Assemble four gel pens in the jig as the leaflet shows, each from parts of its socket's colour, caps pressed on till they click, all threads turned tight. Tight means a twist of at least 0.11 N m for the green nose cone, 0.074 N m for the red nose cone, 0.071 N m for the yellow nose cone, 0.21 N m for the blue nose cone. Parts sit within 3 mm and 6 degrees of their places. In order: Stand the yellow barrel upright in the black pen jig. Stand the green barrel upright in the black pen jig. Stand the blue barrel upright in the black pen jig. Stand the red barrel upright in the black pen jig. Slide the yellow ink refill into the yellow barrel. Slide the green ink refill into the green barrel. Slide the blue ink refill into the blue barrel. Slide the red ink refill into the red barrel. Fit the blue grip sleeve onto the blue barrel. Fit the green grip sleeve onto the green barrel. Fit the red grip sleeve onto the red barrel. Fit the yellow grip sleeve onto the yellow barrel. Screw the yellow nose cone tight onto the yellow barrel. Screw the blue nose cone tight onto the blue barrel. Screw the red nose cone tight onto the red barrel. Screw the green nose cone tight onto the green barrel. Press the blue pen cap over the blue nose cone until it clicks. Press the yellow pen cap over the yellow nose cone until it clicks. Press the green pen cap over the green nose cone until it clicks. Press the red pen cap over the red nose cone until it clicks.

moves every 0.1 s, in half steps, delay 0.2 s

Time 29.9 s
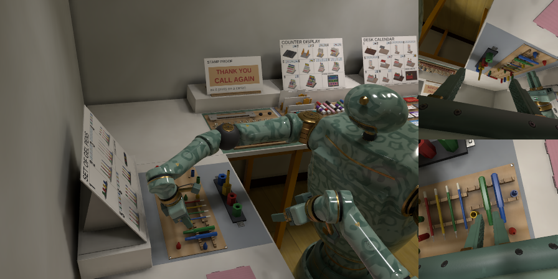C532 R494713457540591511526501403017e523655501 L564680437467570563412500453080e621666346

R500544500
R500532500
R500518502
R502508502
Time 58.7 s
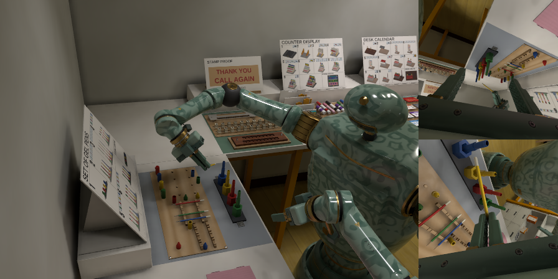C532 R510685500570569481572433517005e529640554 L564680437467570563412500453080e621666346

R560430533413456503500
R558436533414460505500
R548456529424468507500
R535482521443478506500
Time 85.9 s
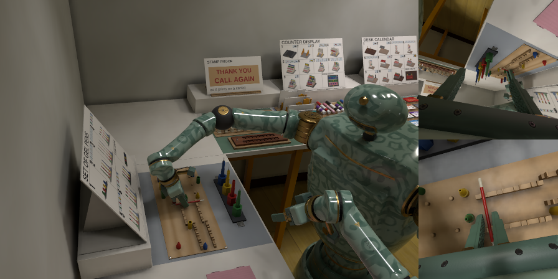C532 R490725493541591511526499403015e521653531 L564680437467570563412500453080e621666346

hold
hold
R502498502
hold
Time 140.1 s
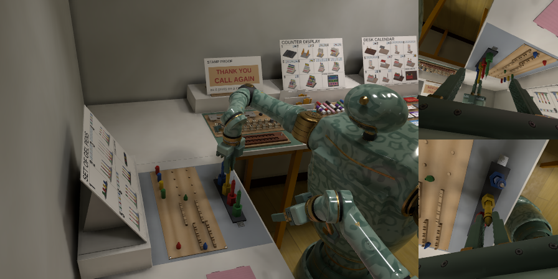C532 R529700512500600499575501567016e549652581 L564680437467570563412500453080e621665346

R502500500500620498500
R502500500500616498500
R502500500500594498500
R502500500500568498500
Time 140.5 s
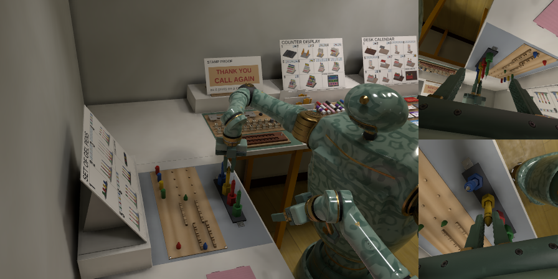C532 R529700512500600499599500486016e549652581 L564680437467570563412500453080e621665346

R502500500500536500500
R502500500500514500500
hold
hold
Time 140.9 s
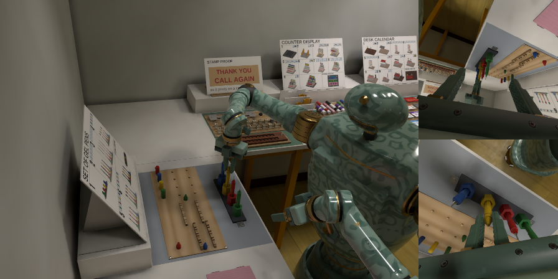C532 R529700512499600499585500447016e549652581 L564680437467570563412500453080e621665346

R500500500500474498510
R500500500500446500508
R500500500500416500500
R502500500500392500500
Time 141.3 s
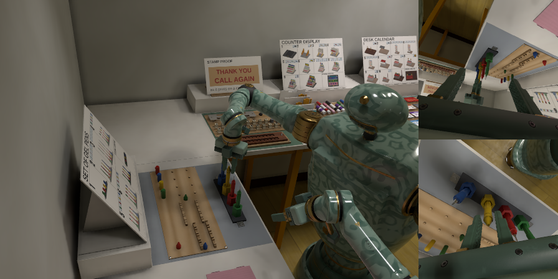C532 R529700512500600500590500457026e549652581 L564680437467570563412500453080e621665346

R502498500500380500500
R500498500500378502500
R500498500500378502500
R502500500500378500500
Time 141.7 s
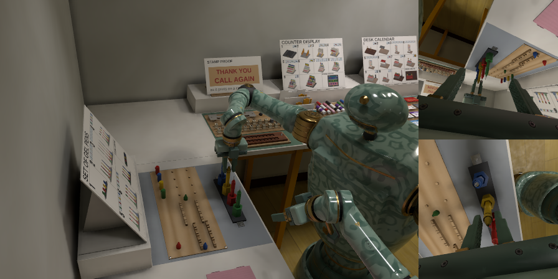C532 R529700512500600500595500532024e548652581 L564680437467570563412500453080e621665346

R502500500500378500500
R500500500500378500500
R500498502500378500500
R500498502498378500500
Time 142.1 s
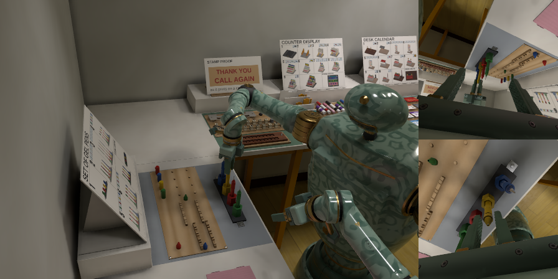C532 R529700512500600500535500594024e548652581 L564680437467570563412500453080e621665346

R500498500498378500500
R500498500500378500500e498492502
R502498500500378500500
R502498500498378500500
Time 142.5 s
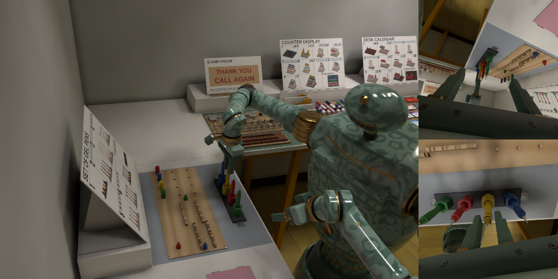C532 R529700512501600500449500586024e548653581 L564680437467570563412500453080e621665346

R502500500498378500500
R500500500500378500500
R500500500500378500500
R502498500498378500500
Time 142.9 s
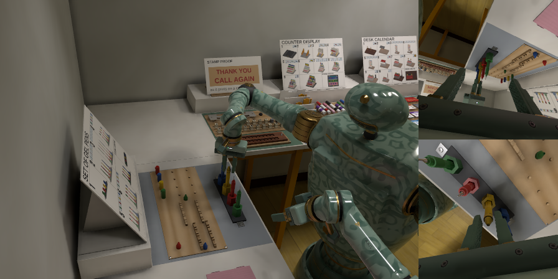C532 R529700512500600500401500515024e549652581 L564680437467570563412500453080e621665347

R502498502498378500500
R502498502500382500500
R500500500500402500500
R500500498500430500489
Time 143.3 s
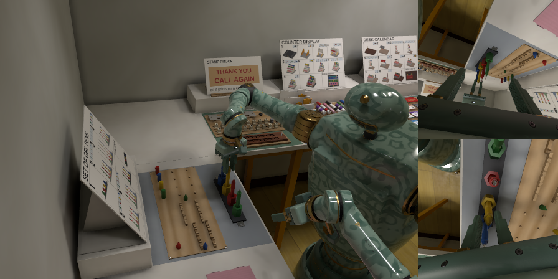C532 R529699512500600500426500433024e549652581 L564680437467570563412500453080e621665347

R500500500500462500500
hold
hold
R502498500500504500496
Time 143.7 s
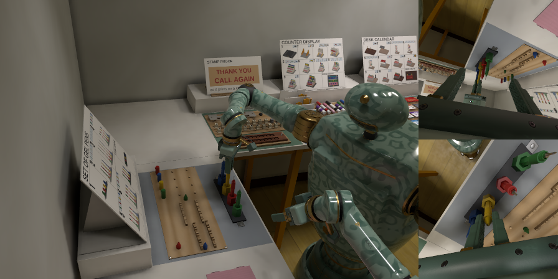C532 R529700512500600500461500408016e548652581 L564680437467570563412500453080e621665347

R502498500500524500500
R502500500500552500500
R500500500500584500500
R500500500502606500500
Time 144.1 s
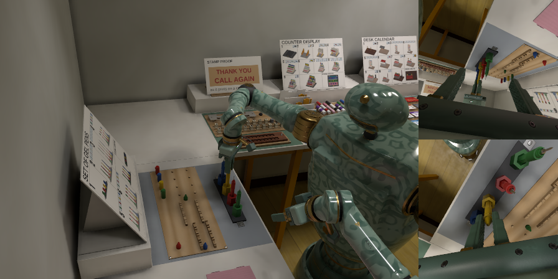C532 R529699512500600500450500413016e549652581 L564680437467570563412500453080e621665347

R502500500502618500500e500494500 Le498500500
R502500500500622500500
R502500500500622500500
R502500500500622500500
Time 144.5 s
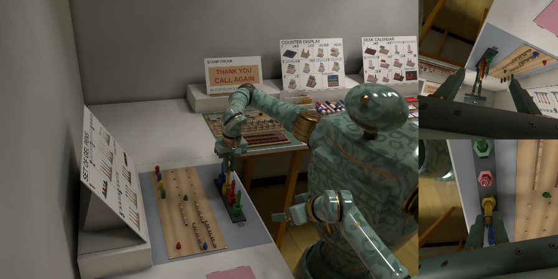C532 R529700512500600500404500472016e548652581 L564680437467570563412500453080e621665346

R502500500502622500500
R500500500502622500500
R500500500500622500500
R500500502500622500500
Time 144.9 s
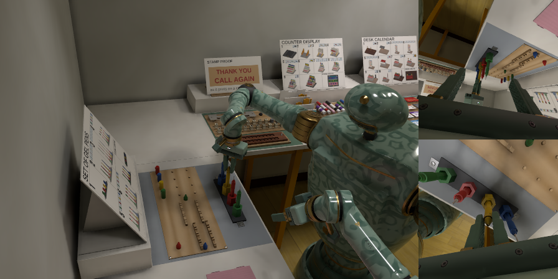C532 R529700512500600500418500557016e548652581 L564680437467570563412500453080e621665346

R502500502502624500500
R502500500502622500500
R502500500502622500500
R500500500502622500500
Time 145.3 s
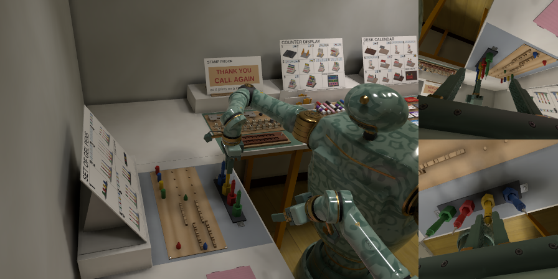C532 R529700512501600500493500600016e549652581 L564680437467570563412500453080e621665346

R500500500502622500500e498494502
R500500500502622500500
R502500502502622500500
R502500502502622500500
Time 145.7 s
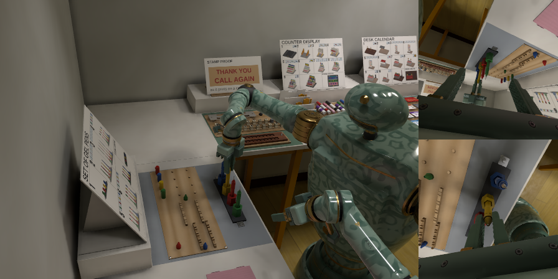C532 R529700512500600500572500569016e548652581 L564680437467570563412500453080e621665346

R502500500500622500500
R502500500500618500500
R500500500500598500500
R500500500500570500500
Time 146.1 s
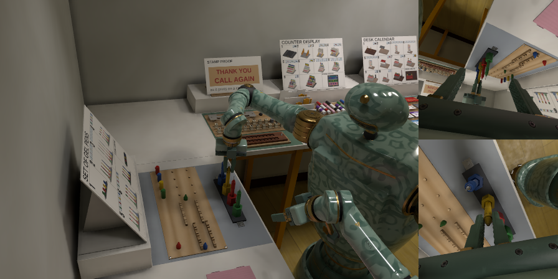C532 R529700512500600500599500488016e548652581 L564680437467570563412500453080e621665347

R500500500500538500500
hold
R502500500500502500500
hold
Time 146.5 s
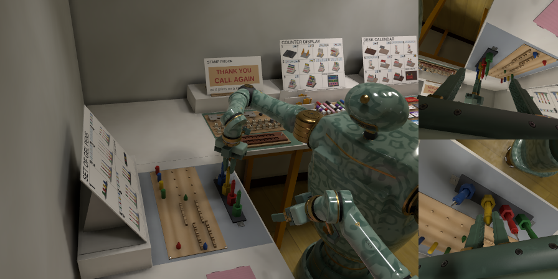C532 R529700512500600500585500447016e548653581 L564680437467570563412500453080e621665347

R502500500500496500510
R500500500500476500508
R500500500500450500500
R500500500500416500500
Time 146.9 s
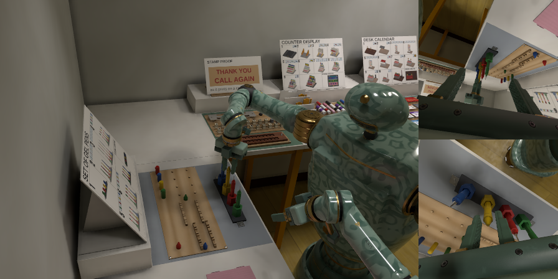C532 R529700512500600500586500449025e548653581 L564680437467570563412500453080e621665347

R502500502500392500500
R502498502500382500500
R502498500500380500500
R500498500500378500500
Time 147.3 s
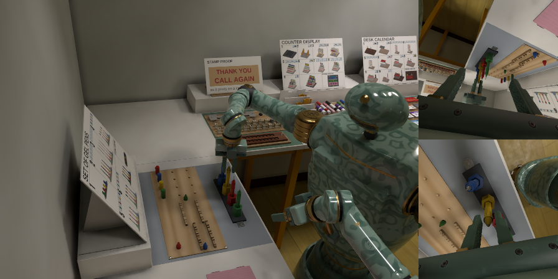C532 R529700512500600500599500511024e548653581 L564680437467570563412500453080e621665347

R500500500500378500500
R500500500500378500500
R502498500500378500500
R502498500498378500500
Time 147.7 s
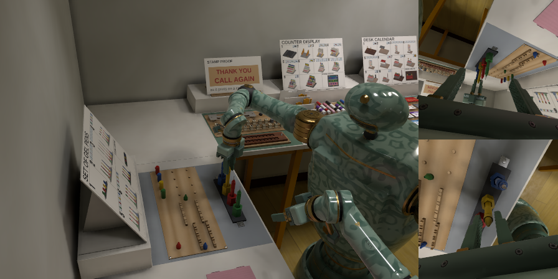C532 R529700512500600501555499584024e548653581 L564680437467570563412500453080e621665347

R502498500498378500500
R500500500500378500500
R500500500500378500500
R500498500500380500500e500492502
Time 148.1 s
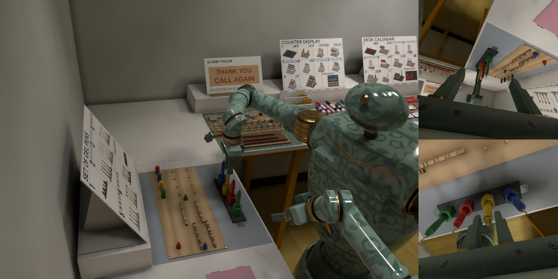C532 R529700512500600500470500595024e548653581 L564680437467570563412500453080e621665347

R502498500500380500500
R502498500500378500500
R502500500500378500500
R500498500500378500500
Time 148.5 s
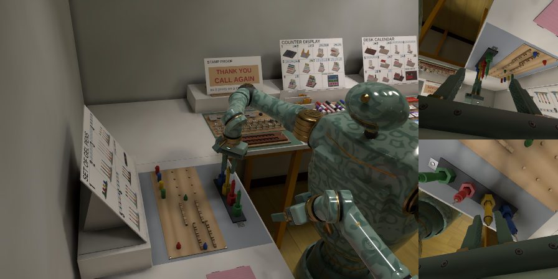C532 R529700512500600501407499537024e548652581 L564680437467570563412500453080e622665347

R500498502500378500500
R500498500500378500500
R500500500500384498500
R502500500500404498500
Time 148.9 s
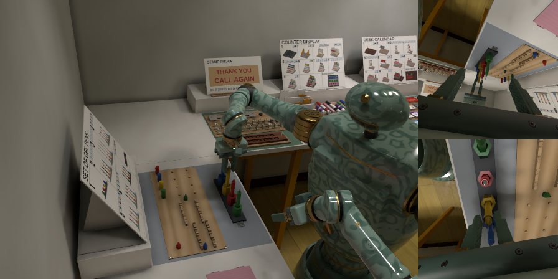C532 R529700512499600501412499452024e548652581 L564680437467570563412500453080e622665347

R502500500500430500489
R502498500500460500500
hold
hold
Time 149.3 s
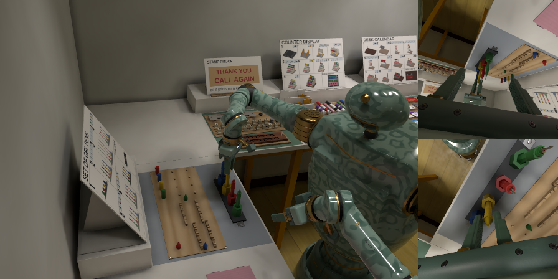C532 R529700512499600500457500410016e549652581 L564680437467570563412500453080e622665347

R500500500500506500500
R500500500500526500496
R500498500500550500500
R502498500500582502500
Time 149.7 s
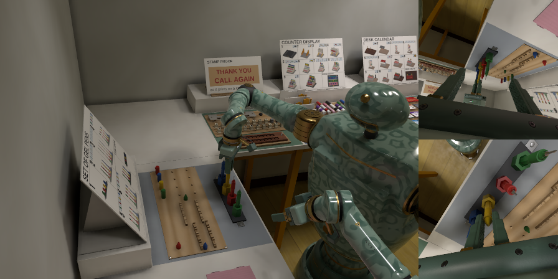C532 R529700512500600500457500410016e548652581 L564680437467570563412500453080e622665347

R502500500500608502500
R500500502500620500500
R500500502500622500500
R500500500500622502500e500496502
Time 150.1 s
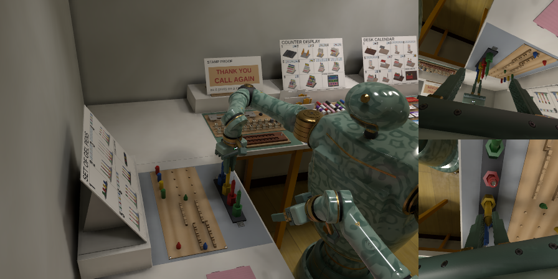C532 R529700512499600501412500453016e548652581 L564680437467570563412500453080e622665347

R502500500500622502500
R500500500500622502500
R500500500500622500500
R500500500500622500500
